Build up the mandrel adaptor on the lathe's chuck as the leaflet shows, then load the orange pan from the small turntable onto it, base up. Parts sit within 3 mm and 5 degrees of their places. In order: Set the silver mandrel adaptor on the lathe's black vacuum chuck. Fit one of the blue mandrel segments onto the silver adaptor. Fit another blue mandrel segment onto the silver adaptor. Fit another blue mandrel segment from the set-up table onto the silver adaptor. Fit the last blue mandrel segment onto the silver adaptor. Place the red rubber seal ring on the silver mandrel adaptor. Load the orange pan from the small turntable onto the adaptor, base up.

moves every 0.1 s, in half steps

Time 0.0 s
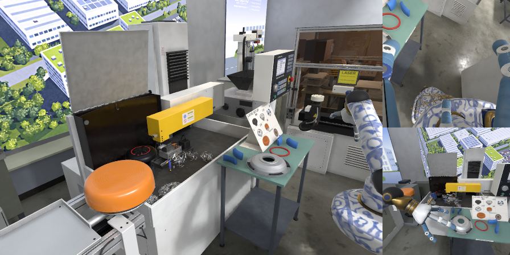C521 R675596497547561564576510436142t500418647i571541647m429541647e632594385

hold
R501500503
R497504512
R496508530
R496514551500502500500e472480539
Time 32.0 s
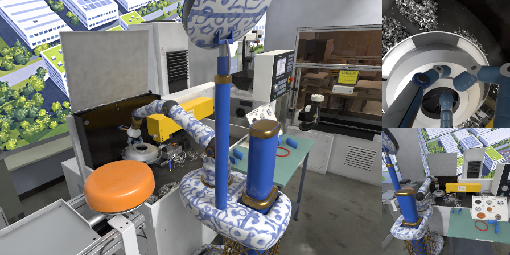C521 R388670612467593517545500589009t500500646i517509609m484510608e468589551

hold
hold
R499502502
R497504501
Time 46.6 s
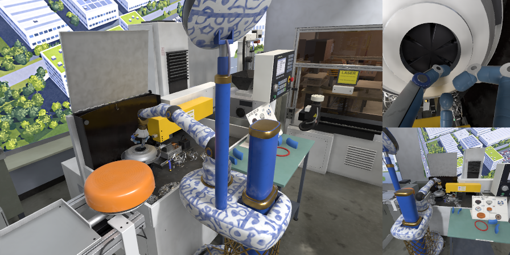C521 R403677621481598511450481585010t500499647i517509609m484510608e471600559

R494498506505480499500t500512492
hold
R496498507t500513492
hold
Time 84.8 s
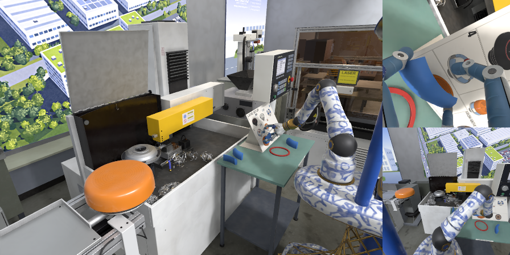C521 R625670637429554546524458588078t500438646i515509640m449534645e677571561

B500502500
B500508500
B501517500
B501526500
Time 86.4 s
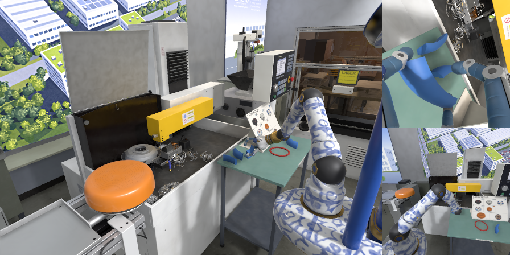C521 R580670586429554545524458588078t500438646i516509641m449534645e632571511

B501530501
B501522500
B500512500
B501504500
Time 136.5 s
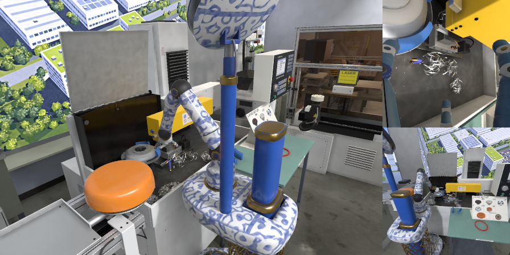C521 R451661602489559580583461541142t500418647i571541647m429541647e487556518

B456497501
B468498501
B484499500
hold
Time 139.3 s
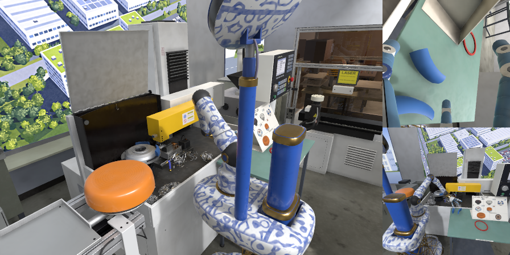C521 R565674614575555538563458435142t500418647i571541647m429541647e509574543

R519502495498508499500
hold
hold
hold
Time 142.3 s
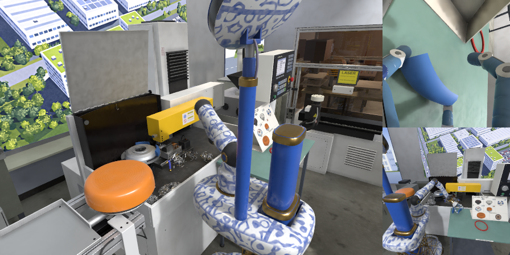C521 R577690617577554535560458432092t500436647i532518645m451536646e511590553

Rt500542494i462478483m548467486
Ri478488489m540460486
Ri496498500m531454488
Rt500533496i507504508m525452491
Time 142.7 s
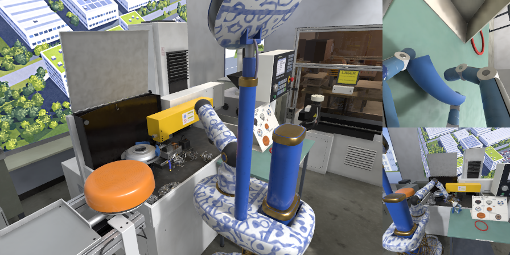C521 R577690617577554535560458432066t500441646i505503635m462543644e511590553

Rt500528498i512507509m518455495
Rt501521499i515508507m509458498
R500496500t501516501i514508505m503461500
R500488500m507465499
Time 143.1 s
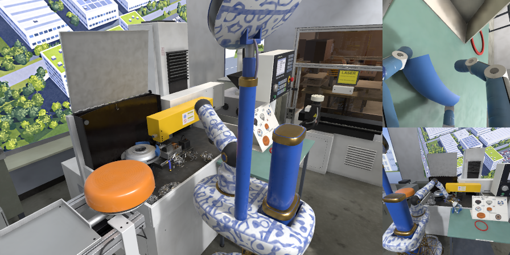C521 R577690618577554535560458432085t500436646i522512644m449535646e511590553

R500474500t501526500i498499499m521466497
R497462501t500538496i485491492m537463491
R487450502500498500500t500542495i481489489m542462488
R475444504500494500500t500539496i487493493m542461488
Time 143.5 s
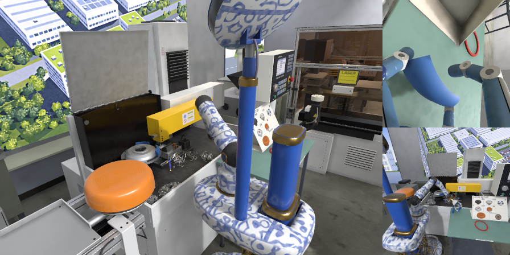C521 R575681618576554536561458433072t500439646i508504636m451538645e512584550

R448448509500488500500t500535497i499500501m537459490
R423458513500484500500t501530498i509505506m529459493
R394470514498478499500t501526499i513507507m523461496
R377480511498474499500t501523500i511506505m519463497
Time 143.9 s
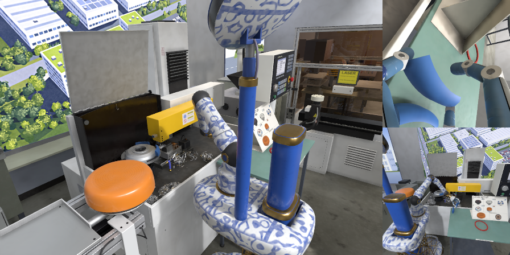C521 R556673621570554546570458443078t500439646i516509642m451537645e508576543

R373486506500474500500t501522500i507504503m517464498
R371488503500474500500t501524500i502501500m521464497
R369488497500472500500t501529498i494497496m528463494
R372486489500472500500t501534497i489494494m535461491
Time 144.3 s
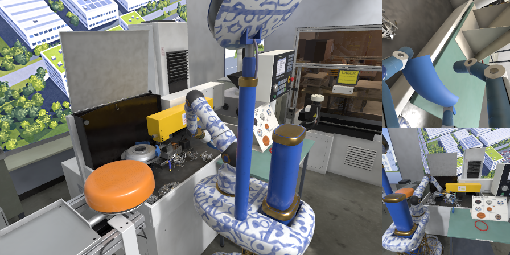C521 R529670621560554559580458457080t500438646i516509641m448535646e500573536

R371486482500472500500t501535497m536460491
R370486477500472500500i496497499e464488455
R374488470499472502500t501533497i501501501m533460491
R375488464499472502500t501531498i504502503m531461493
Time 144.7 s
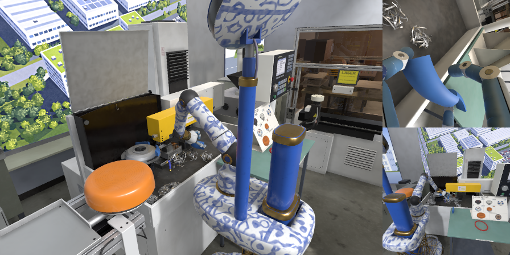C521 R501668615546555570587458475075t500438646i511506639m449536645e493570527

R379486457500472500500t501529498i505503503m529462494
R381486450500472500500t501528499i505503502m527463495
R382486444500470500500t501527499m526463495
R385486439500472500500t501527499
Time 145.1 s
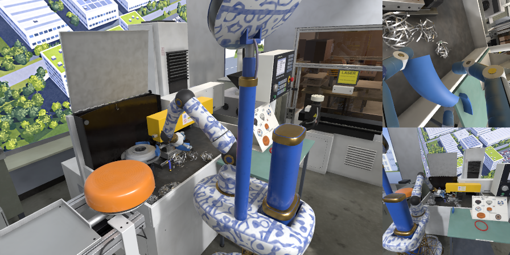C521 R475665604530554578591458494080t500438646i516509641m449536645e488567518

R391486433500472500500t501528498i499499499m527462494
R394488428500472500500t501530498i497498498m529462493
R397488423500472500500t501531498m530461493
R401486420500472500500
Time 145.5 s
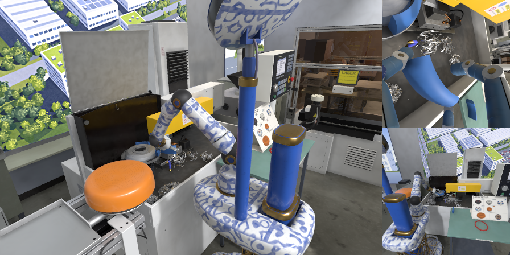C521 R452662589514554583590458513078t500438646i514508640m449535645e485565509

R403486413499472502500
R409486409499472502500t501530498i501500501m529461493
R424486416500474500500
R435490425500478500500i501501501m528461494
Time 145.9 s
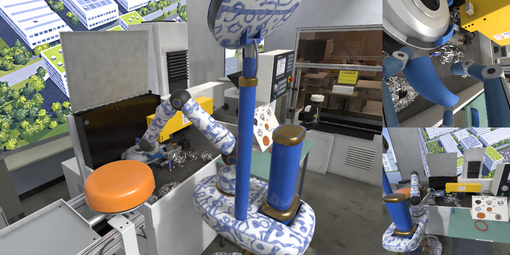C521 R433659570497554584586458530078t500438646i515508640m449535645e484563500

R454494445500484500500t501529498
R473496468500490500500
R488496486m527462494
R496498495
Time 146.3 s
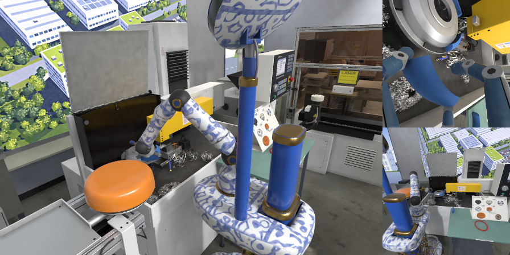C521 R428658563492554584584458535078t500438646i515509640m449535645e483563497

hold
Rt501528499i501501501
hold
B504500500
B513500500
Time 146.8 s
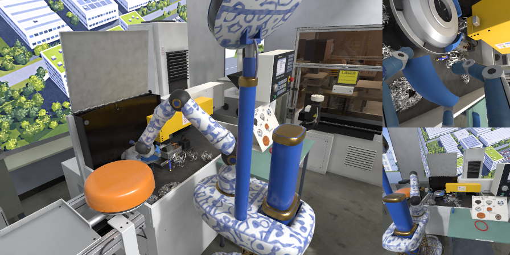C521 R428658564492554584584458535079t500438646i515509641m449535645e483563497

Rt501528499m526462495 B523500500
B530500500
B535500500
B538500500
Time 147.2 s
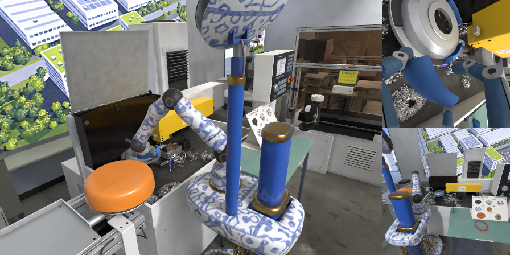C521 R418658571492554584584458535079t500438646i515509641m449535646e474563504

B537500500
B535500500
B529500500
B522501500
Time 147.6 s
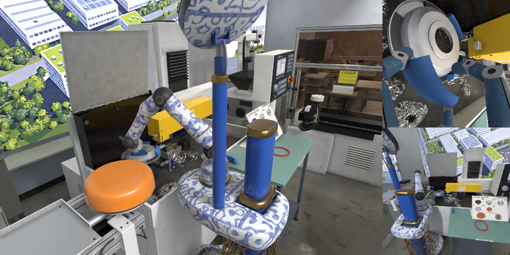C521 R407658581492554584584458535079t500438646i515509641m449535646e462563514

B512501500
hold
hold
hold
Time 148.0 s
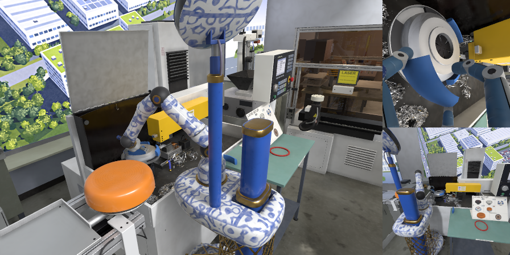C521 R404658582492554584584458535079t500438646i515509641m449535646e460563515

hold
R501504503
R500510507
R500518516
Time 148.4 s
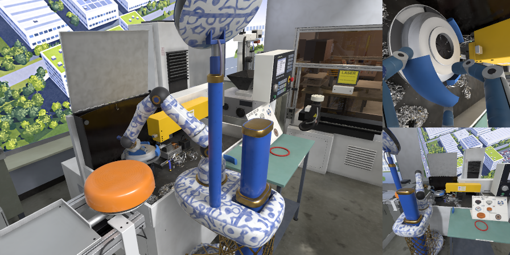C521 R404659583492554584584458535079t500438646i515509641m449535646e459564516

R501526522
R502532524
R501536522
R500532516
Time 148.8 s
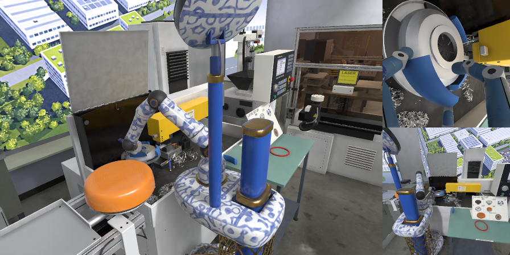C521 R405666588493554584584458535079t500438646i515509641m449535646e456568518

R499526509
R501518503
R500510500
R500504500
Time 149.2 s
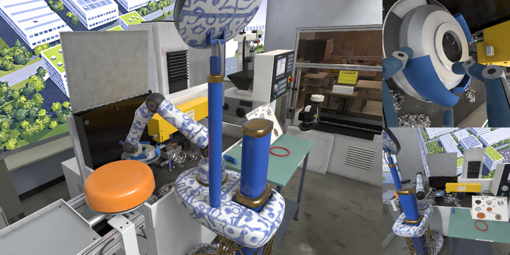C521 R404670589492554584584458535079t500438646i515509641m449535646e454571519

hold
hold
R501500498
R498504499500498496500
R497508498500496493500
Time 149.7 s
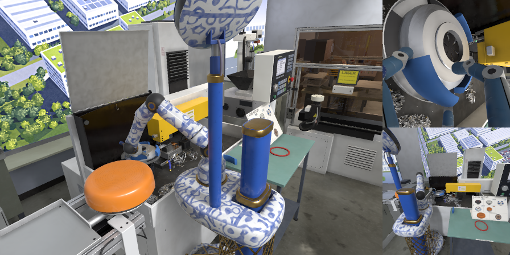C521 R404671589492554584583457535079t500438646i515509641m449535646e453571519

R497510498499496490500
R497510498499496490500
R496510500499494490500
R496510500498494492500
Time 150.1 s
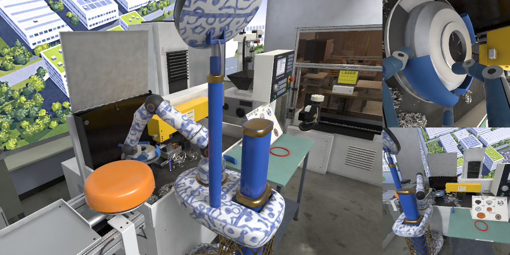C521 R403673589493555583578451539079t500438646i515509641m449535646e452573520

R497510498498496492500
R498510499
R500508500
R500508500
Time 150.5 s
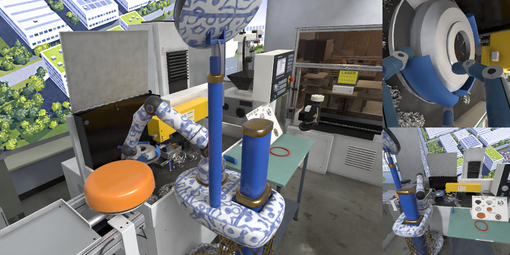C521 R403676588494556582576449540079t500438646i515509641m449535646e451575520

R500510500
R500512500
R500510500
R500498500
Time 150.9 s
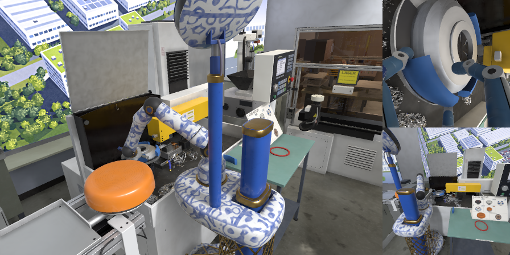C521 R403677588494556583576449540079t500438646i515509641m448535646e450576521

R500498500t501528499i500499499m527461494
hold
hold
hold
hold
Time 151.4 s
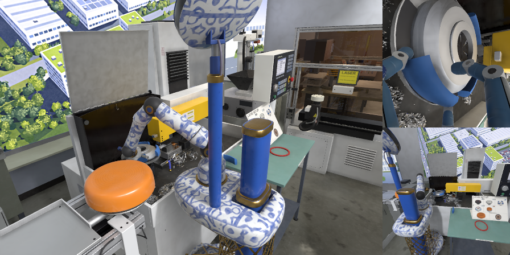C521 R403677588494556582576449540079t500438646i515508640m448535646e450576521

R498498499501502498500t501530498i499500500m529461493
R497496498501504498500
R497498498500504500500
R499500497501504503500
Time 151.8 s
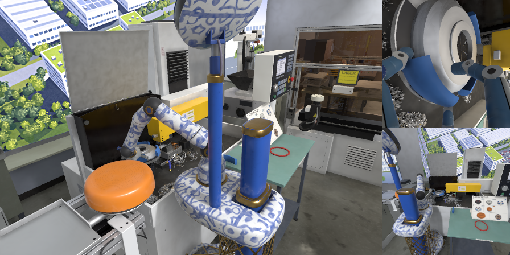C521 R402677588496556583577449538078t500438646i514508640m448535646e450577520

R501500498500504507500
R503502499498502511500
R504504500497500512500
R506504501498498511500
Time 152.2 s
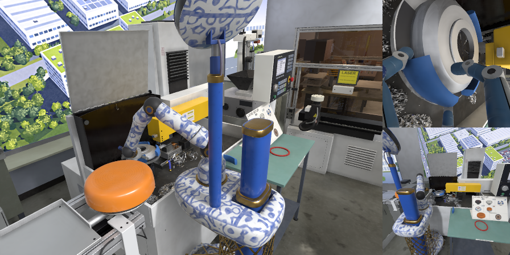C521 R403678588493556582581455538078t500438646i514508640m448535646e450576520

R506504501498498511500
R506504501499498509500t501529499i501501501m528462494
R504502500
hold
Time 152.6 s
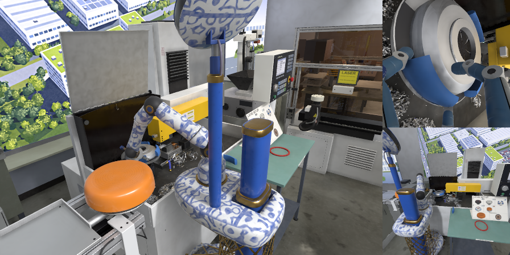C521 R404679588489556582582459539079t500438646i515509641m448535646e451575520

hold
R500502500i500500499
R500504500
hold
Rt501522500m526471497
